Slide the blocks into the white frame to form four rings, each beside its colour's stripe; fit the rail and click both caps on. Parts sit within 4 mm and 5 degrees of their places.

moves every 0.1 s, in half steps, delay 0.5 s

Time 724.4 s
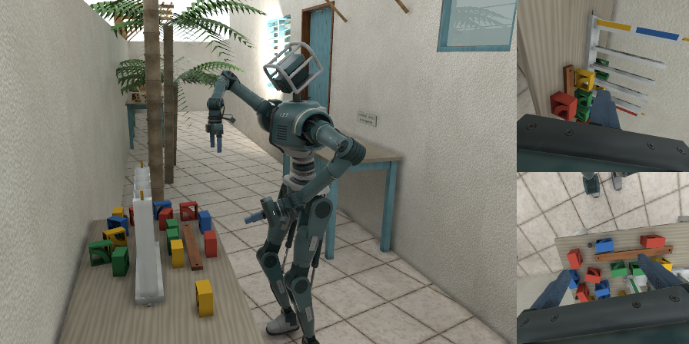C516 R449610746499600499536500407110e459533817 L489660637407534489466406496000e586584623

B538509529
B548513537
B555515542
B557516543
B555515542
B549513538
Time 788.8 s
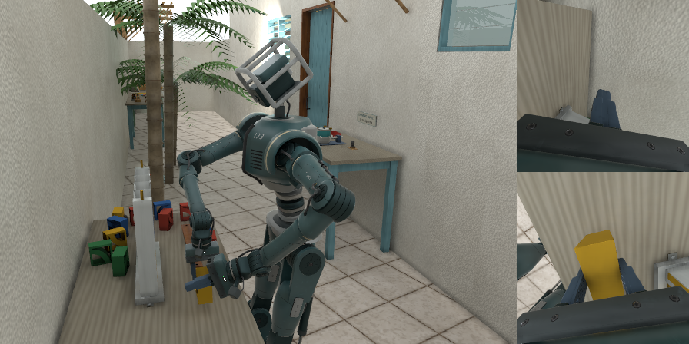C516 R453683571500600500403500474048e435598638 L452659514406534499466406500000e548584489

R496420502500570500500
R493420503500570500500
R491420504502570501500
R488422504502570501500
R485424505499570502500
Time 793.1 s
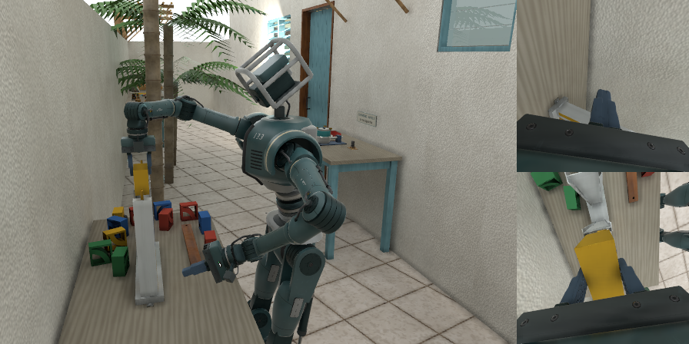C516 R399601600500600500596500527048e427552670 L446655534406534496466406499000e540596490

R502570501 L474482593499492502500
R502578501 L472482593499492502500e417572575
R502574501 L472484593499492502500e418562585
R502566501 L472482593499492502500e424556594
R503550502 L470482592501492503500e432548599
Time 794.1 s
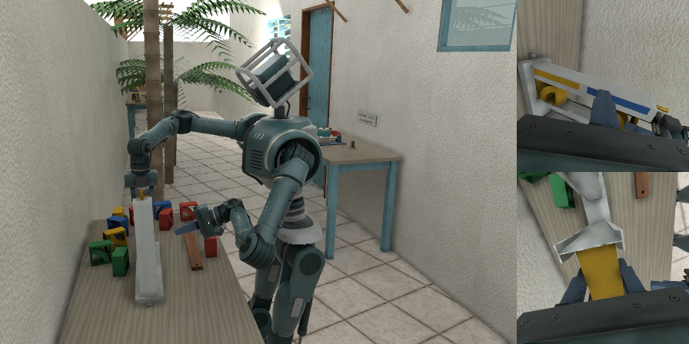C516 R399633600500600500596500527048e423567671 L430646586407532480469405493000e498635523

L445504538
L453506515
L473506502
hold
hold
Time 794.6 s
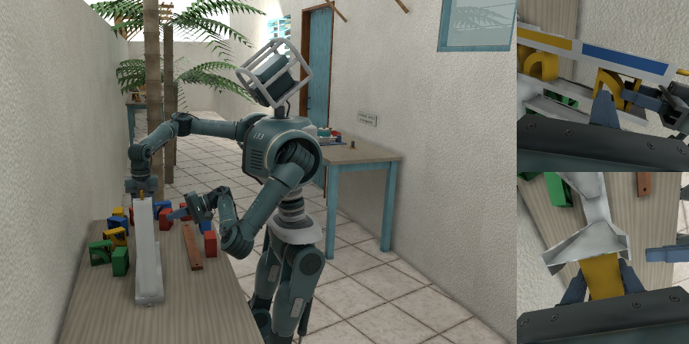C516 R399635600500600499596500526048e423568671 L416644607409531474470405492000e484638549

hold
L483504496
L465508492
L460506489
L466502490
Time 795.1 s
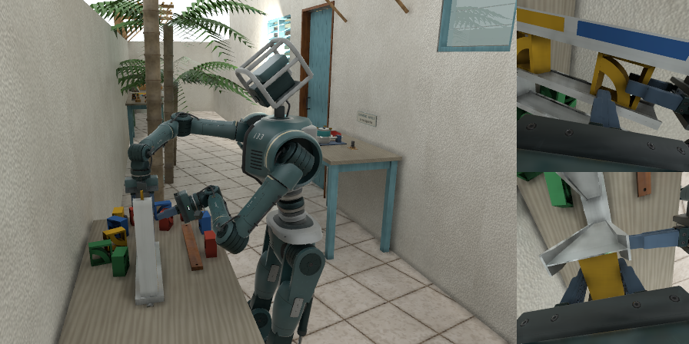C516 R399635600500600499596500526048e423568671 L410645609409531474470405491000e482637552

L480500494
hold
hold
hold
R503498499500498500516
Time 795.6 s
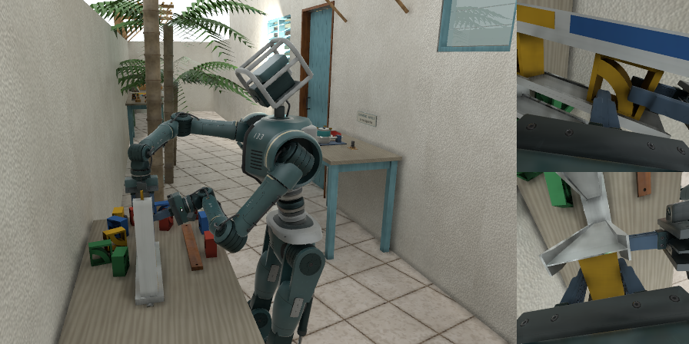C516 R399635600500600499596500526048e423568671 L402646607408531474470405491000e480636552

hold
hold
R502500501
hold
hold
R500488500 L500508500
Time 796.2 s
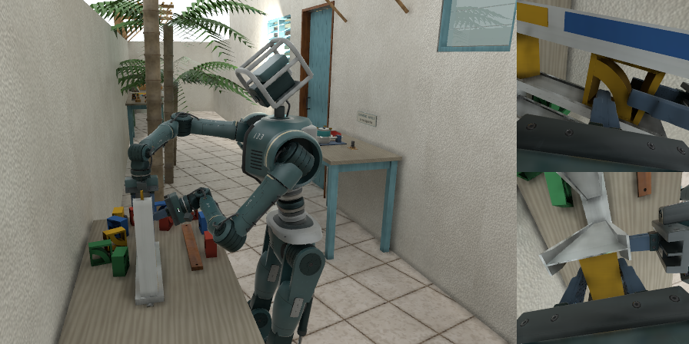C516 R399635600500600499596500527058e423568671 L401646607409531475470405491000e480636551

R500466500 L500530500
R500438500 L501554498e508508503
R500414500 L499570497
R500412504 L499578497
R502430511 L501582498
R509454534 L501576498
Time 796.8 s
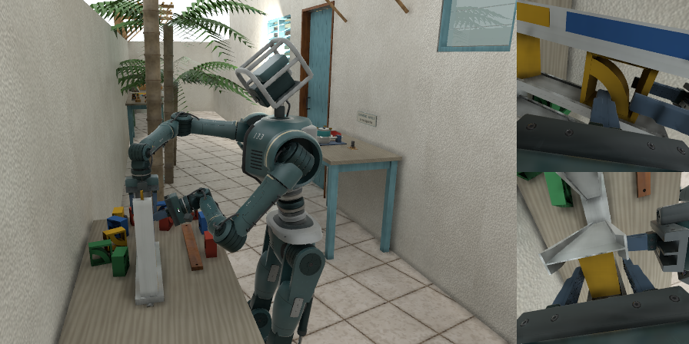C516 R399633600500600499596500527064e423566671 L401648607408531475470405491000e481636552

R515474569 L498564499
R522488597 L498548499
R526496611 L500534500
R528504617e531498612 L500526500e497500508
R528514617 L500524500
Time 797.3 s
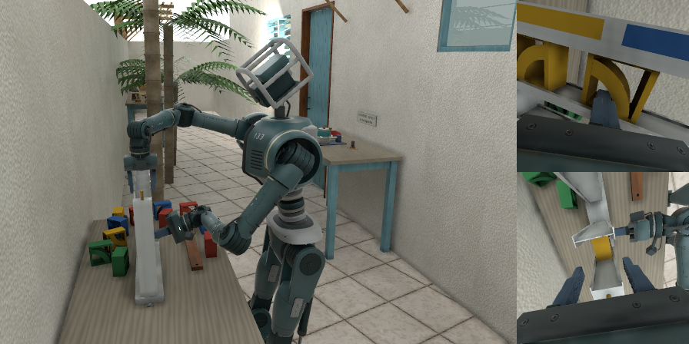C516 R400613602500600499596500528064e425557676 L401669607408531475470405492000e485640555

R528526617503498499500 L509514501
R527538614 L528500508
R527544610501498498500 L544488502
R527552607 L553484484
R525558603 L555480454
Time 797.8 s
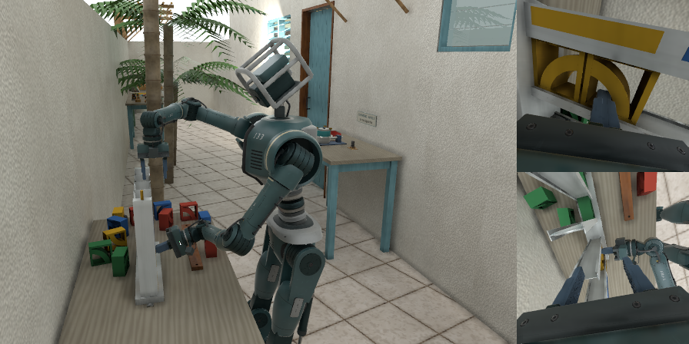C516 R406611631500600499596501527064e432556706 L401680607408531475470405492000e486641557

R524562600 L555478421498504499500e533492403
R523566598502498501500 L553476398498508499500e539478378
R522568597 L548476391500510500500e547466374
R523568595501498498500 L546478390501510498500e556454379
R523570595501498498500 L546478387501510498500e561442385
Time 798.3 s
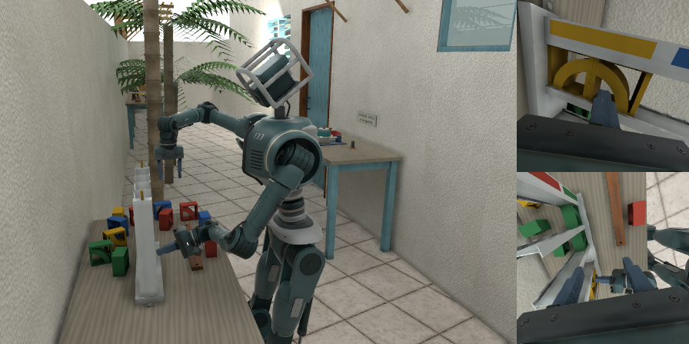C516 R413621659500600499596500529064e444565727 L410679606408531475470405491000e490644553

R523572595 L546478387500510500500e566432393
R523570595502498501500 L546478387500510500500e573422404
R520570596 L546478387500510500500e578412414
R520570596 L546478387501510498500
R523570595 L546478387499508497500
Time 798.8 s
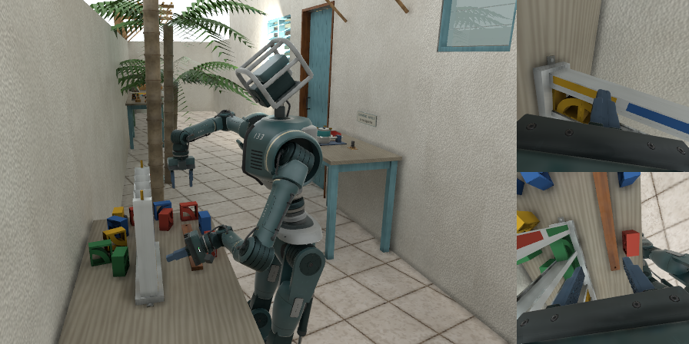C516 R419642689500600500595500530064e470578747 L425672577407533483468405494000e506633516

R523570595500498500500 L547478388498508499500
R521570594 L546478390500510500500
R520570591 L544478390500508500500
R518560580e502490501 L539482404500504500500
R514542561502500501500e493490500 L530488427501502498500
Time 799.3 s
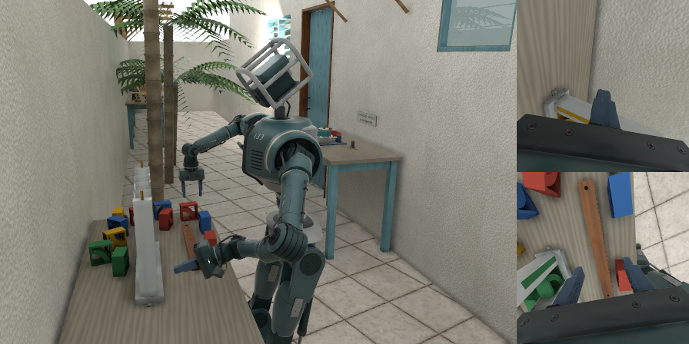C516 R425662716500600500595500531064e488582752 L438665546406533492467406497000e529608493

R508526536 L517492454
L507496481
hold
R498498499
hold
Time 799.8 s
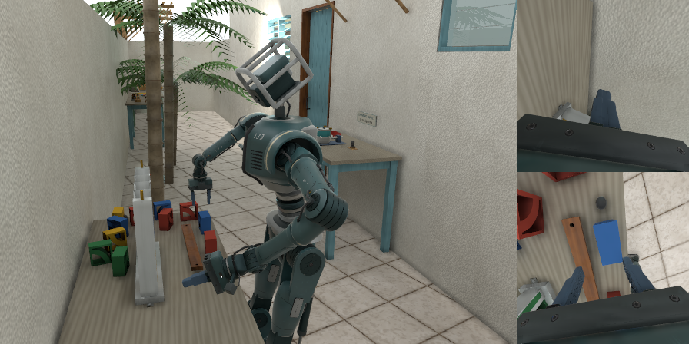C516 R431680740500600500595500532064e490581752 L450660518406534499466406500000e547586489

hold
R500500500
L497500501
L496500500
R498502499
hold
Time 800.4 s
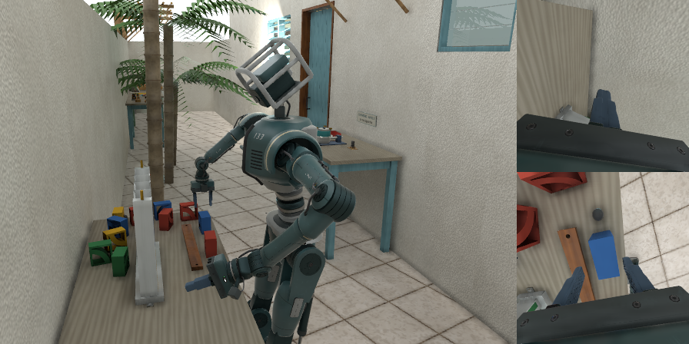C516 R431682743500600501595500532064e490581752 L452659514406534499466406499000e548584489

R500500500
R502504501
R502526504500502500500
R504550505498504499500
R503556502
R503550499
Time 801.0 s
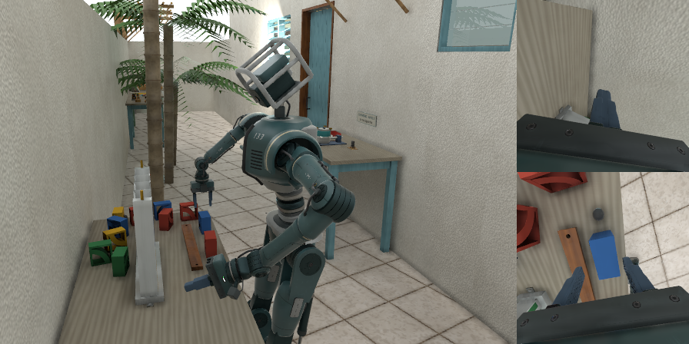C516 R431682743500600501595500532064e489581752 L451659514406534499466406499000e547585489

R503544499
R502538501500500500460
R500522500500500500460
R500506500500500500460
R500498500500500500460
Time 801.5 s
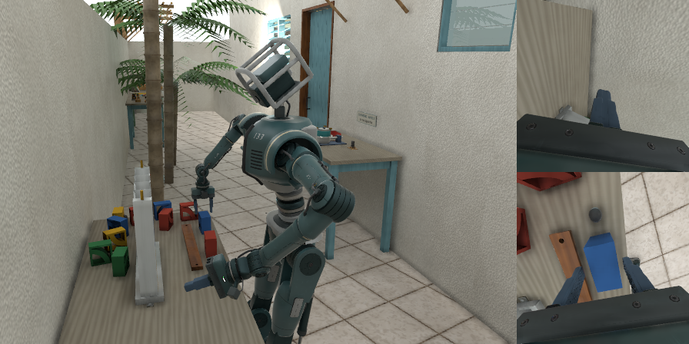C516 R432694743500600500595500530064e480582750 L451659514406534499466406499000e547585489

R500498500500500500490
R500498500500500500490
R500498500500500500490
hold
hold
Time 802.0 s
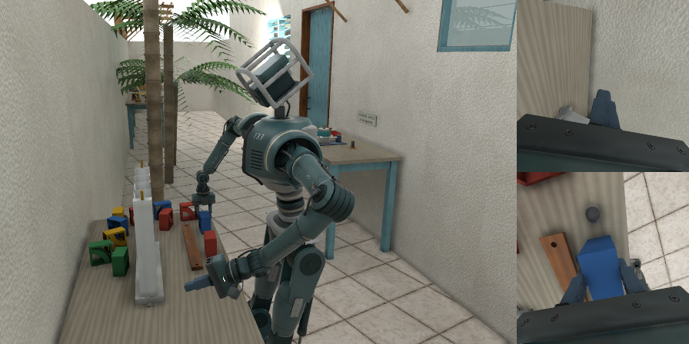C516 R432699743500600500595500531048e475583749 L451659514406534499466406499000e547585489

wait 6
R498474499
R498448499
R500418500e565478517 Le500502500
R500394500
R497378501
R494376498501494503500 L500500500
R494378498503474502500
R492380497508454503500e549496501
R488384497508440505500
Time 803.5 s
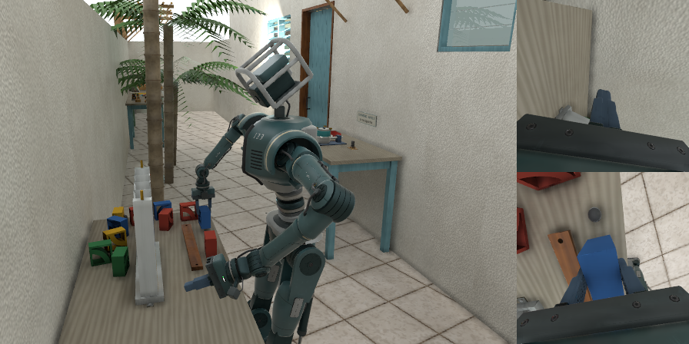C516 R432686743500600500595500530048e488579752 L451659514406534499466406499000e548585489

R486390496507434507500
R486392496507432507500
R484392495506432509500e520504498
R484392495505430510500e511506498
R485392493504430509500e503506499
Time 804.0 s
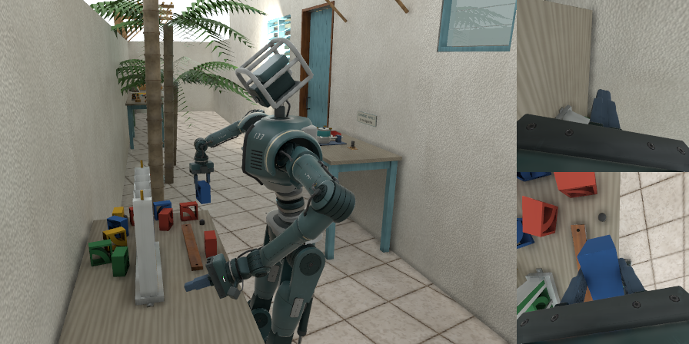C516 R431652743498600504585500553048e504575753 L451659514406534499466406499000e547585489

R485392493504432509500e493506500
R484390492502432511500e485510502
R484390492500436512500
R486392491499444509500
R490412494498464506500e465484499
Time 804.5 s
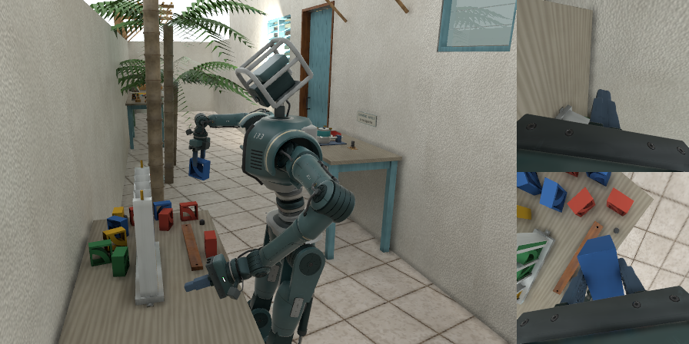C516 R427622742486599505534500594048e508576752 L451659514406535499466406499000e548585489

R493438496498484503500e477480499
R497468498
R498488499502500501500
hold
hold
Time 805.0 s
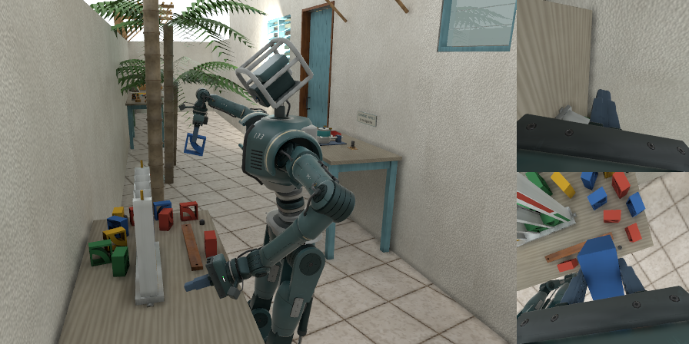C516 R424593740477597494477500597048e501575753 L451659514406534499466406499000e548585489

hold
hold
R500498500
hold
R500498500
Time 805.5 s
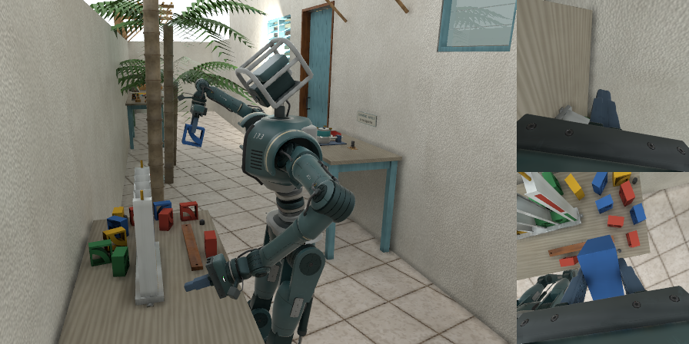C516 R423587739476597493473500596048e499574753 L451659514406534499466406499000e547585489

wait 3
B498499505
B495497513
B491495523
B488493532
B485491541
B482489548
R502498501 B479488555
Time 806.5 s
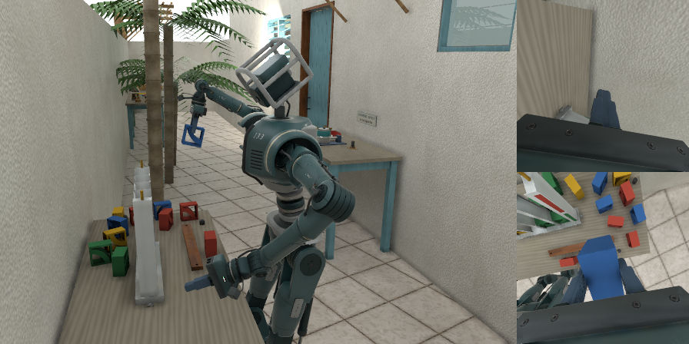C516 R422588739476597493472500596048e497574753 L453659514406535498465406499000e551585491

B477486562
B475485568
B474484572
B473483575
B472482578
